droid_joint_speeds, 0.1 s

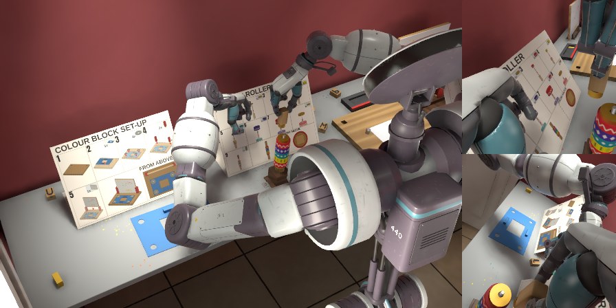R joints 81 43 -77 104 99 -62 -34, 604 -37 314, 1 0 -100, 3 100 0, 10, tips 22 36 153, 24 77 155, 9 55 79. L joints 43 28 -27 95 71 -81 -2, 659 80 237, -29 -30 -91, -71 70 0, 34, tips 24 -21 138, 23 -95 140, 9 -54 92. Torso joints 568. Base. Camera -611 717 1467, 65 -30 -70, -40 -92 2

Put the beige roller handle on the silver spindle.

[0.01, -0.02, 0.00, -0.01, -0.01, 0.00, 0.01, 1.00, 0.000, 0.000, 0.000, 0.000, 0.000, 0.000, 0.000, 0.000, 0.000, 0.00, 0.00, 0.00, 0.00, 0.00, 0.00, -0.01, 0.72, 0.000, 0.000, 0.000, 0.000, 0.000, 0.000, 0.000, 0.000, 0.000, 0.000, 0.000, 0.000, 0.00]
